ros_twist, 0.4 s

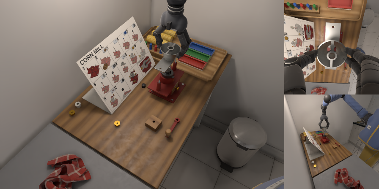R 760 -265 262, -1 0 -100, -94 -35 1, 78, tips 0 -53 177, 15 48 178, -15 48 178. Base. Camera 221 301 873, 51 -39 -77, -60 -80 0

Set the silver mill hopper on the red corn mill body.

twist: {linear: {x: 0.000, y: -0.001, z: -0.065}, angular: {x: 0.00, y: 0.00, z: 0.00}}
gripper: {position: 0.063}
thumb: {thumb_x: 0.000, thumb_y: 0.000, thumb_z: 0.000}
index: {index_x: 0.000, index_y: 0.000, index_z: 0.000}
middle: {middle_x: 0.000, middle_y: 0.000, middle_z: 0.000}
cmd_vel: {linear: {x: 0.000, y: 0.000}, angular: {z: 0.000}}
